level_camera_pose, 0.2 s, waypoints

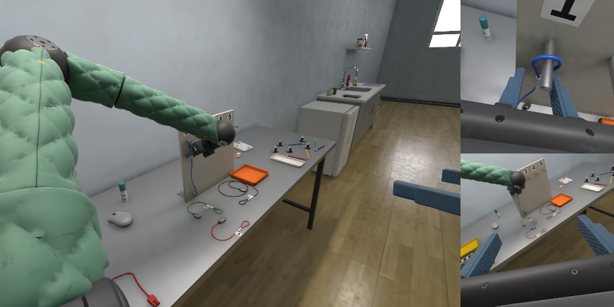R 287 170 278, -40 25 88, 92 6 39, 110. L -160 370 845, -64 57 51, 62 0 78, 36. Camera 1462, 0 40 91, 100 0 0
R572542320460525588592506539110 L460593461436557551562500578036

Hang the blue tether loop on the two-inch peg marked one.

R572542320460525589592506539110
